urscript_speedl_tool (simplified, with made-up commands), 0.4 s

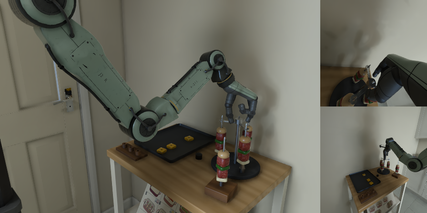R 303 371 952, 1 100 0, 100 -1 9, 28, tips 19 23 149, 19 88 150, 8 52 87, -14 48 78. Base. Camera 584, 0 32 95, 100 1 0

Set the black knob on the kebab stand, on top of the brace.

speedl(in_tool([0.056, -0.054, -0.098, 0.01, -0.04, -0.20]), a=5)
rq_move(195)
set_thumb([0.000, 0.000, 0.000])
set_index([0.000, 0.000, 0.000])
set_middle([0.000, 0.000, 0.000])
set_ring([0.000, 0.000, 0.004])
set_base([0.000, 0.000, 0.000])
